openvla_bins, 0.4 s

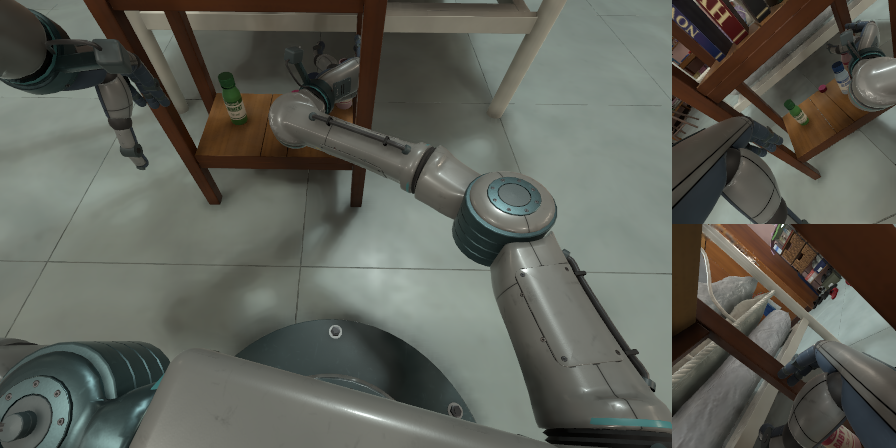R 8 -349 600, -15 -84 52, 99 -11 10, 57, tips 15 12 122, 24 84 123, 6 84 123, -9 31 78, -18 32 70. L -249 -130 409, 0 52 86, 7 85 -52, 93, tips 15 10 122, 21 -103 119, 4 -105 123, -13 -106 119, -28 -102 98. Camera 665, 0 -52 -86

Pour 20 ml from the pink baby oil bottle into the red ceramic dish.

143 137 151 121 124 138 157 128 128 128 128 128 128 128 128 128 128 128 128 128 128 128 128 128 128 128 128 128 255 128 128 128 128 128 128 128 128 128 128 128 128 128 128 128
